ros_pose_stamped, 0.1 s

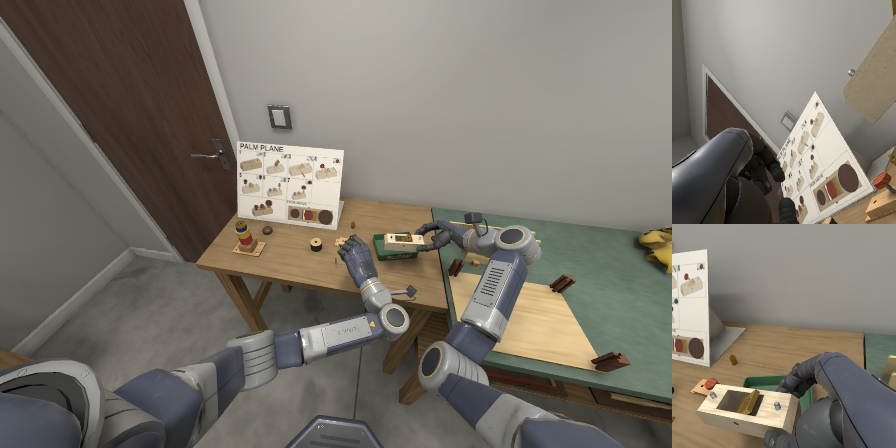R 592 -194 124, 2 70 -72, 100 -4 -1, 32, tips 15 26 124, 23 72 125, 6 73 125, -10 43 56, -22 41 51. L 553 20 110, 69 54 -48, -50 -12 -86, 8, tips 17 -29 106, 18 -62 107, 6 -43 74, -10 -40 66, -21 -39 59. Base. Head 6 43. Camera 117 8 626, 72 8 -68, 11 -99 0
right_pose: {position: {x: 0.5921, y: -0.1943, z: 0.1240}, orientation: {x: -0.668, y: -0.643, z: -0.269, w: 0.263}}
right_gripper: {position: 0.0317}
right_thumb: {thumb_x: 0.0152, thumb_y: 0.0256, thumb_z: 0.1239}
right_index: {index_x: 0.0228, index_y: 0.0721, index_z: 0.1255}
right_middle: {middle_x: 0.0057, middle_y: 0.0725, middle_z: 0.1249}
right_ring: {ring_x: -0.0104, ring_y: 0.0428, ring_z: 0.0561}
right_little: {little_x: -0.0218, little_y: 0.0414, little_z: 0.0513}
left_pose: {position: {x: 0.5530, y: 0.0198, z: 0.1100}, orientation: {x: -0.729, y: 0.458, z: -0.174, w: 0.477}}
left_gripper: {position: 0.0085}
left_thumb: {thumb_x: 0.0171, thumb_y: -0.0290, thumb_z: 0.1057}
left_index: {index_x: 0.0180, index_y: -0.0618, index_z: 0.1071}
left_middle: {middle_x: 0.0062, middle_y: -0.0432, middle_z: 0.0736}
left_ring: {ring_x: -0.0103, ring_y: -0.0401, ring_z: 0.0657}
left_little: {little_x: -0.0214, little_y: -0.0389, little_z: 0.0590}
base: {forward: 0.0000, left: 0.0000, turn_left: 0.000}
head: {pan: 0.106, tilt: 0.751}

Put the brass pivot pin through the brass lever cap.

right_pose: {position: {x: 0.5918, y: -0.1944, z: 0.1247}, orientation: {x: -0.667, y: -0.642, z: -0.270, w: 0.264}}
right_gripper: {position: 0.0168}
right_thumb: {thumb_x: 0.0196, thumb_y: 0.0616, thumb_z: 0.1088}
right_index: {index_x: 0.0221, index_y: 0.0531, index_z: 0.1198}
right_middle: {middle_x: 0.0054, middle_y: 0.0560, middle_z: 0.1195}
right_ring: {ring_x: -0.0107, ring_y: 0.0431, ring_z: 0.0559}
right_little: {little_x: -0.0212, little_y: 0.0410, little_z: 0.0519}
left_pose: {position: {x: 0.5571, y: 0.0247, z: 0.0989}, orientation: {x: -0.820, y: 0.378, z: -0.148, w: 0.405}}
left_gripper: {position: 0.0072}
left_thumb: {thumb_x: 0.0181, thumb_y: -0.0310, thumb_z: 0.1067}
left_index: {index_x: 0.0180, index_y: -0.0628, index_z: 0.1081}
left_middle: {middle_x: 0.0066, middle_y: -0.0432, middle_z: 0.0739}
left_ring: {ring_x: -0.0106, ring_y: -0.0402, ring_z: 0.0659}
left_little: {little_x: -0.0210, little_y: -0.0390, little_z: 0.0597}
base: {forward: 0.0000, left: 0.0001, turn_left: 0.000}
head: {pan: 0.104, tilt: 0.751}
